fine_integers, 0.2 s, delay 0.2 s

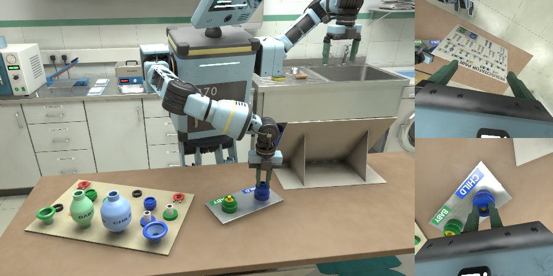R 476 37 74, 0 0 -100, 33 94 0, 22. L 339 391 462, 0 0 -100, 0 100 0, 110. Base. Camera 1298 -424 700, -86 27 -43, 30 95 -1
47565,3718,7397,5299,30960,-55,2178,33858,39093,46232,6,-31369,-25,11000,0,0,0

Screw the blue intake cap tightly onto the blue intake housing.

47769,3779,7345,3799,31163,-47,13,33933,39096,46353,2,-31392,-20,11000,0,-19,-2
